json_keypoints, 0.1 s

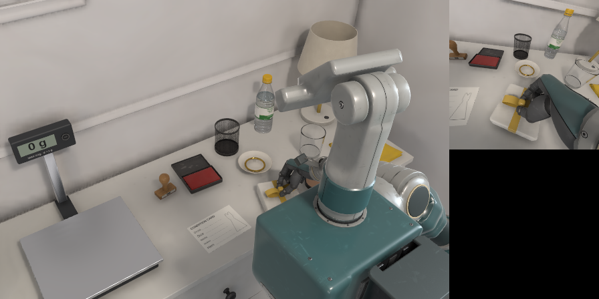R 416 -246 51, 16 42 -89, 94 -34 0, 4, tips 15 32 124, 16 59 126, 6 44 70, -10 40 62, -21 40 56. Camera -224 409 965, 62 -44 -65, -56 -83 2
{"arm": {"points": [397.0, -296.5, 158.0, 404.5, -241.7, 50.9, 426.9, -249.8, 51.0], "thumb": [15.4, 32.5, 124.3], "index": [16.2, 58.7, 125.8], "middle": [6.1, 43.9, 69.6], "ring": [-9.6, 40.2, 61.7], "little": [-20.8, 39.7, 55.6]}}

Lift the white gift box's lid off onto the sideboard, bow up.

{"arm": {"points": [397.0, -296.5, 158.2, 406.2, -242.3, 51.1, 425.0, -249.1, 51.1], "thumb": [16.3, 42.6, 121.5], "index": [17.7, 48.3, 122.5], "middle": [6.1, 43.9, 66.6], "ring": [-9.6, 40.2, 58.8], "little": [-20.7, 39.7, 53.6]}}
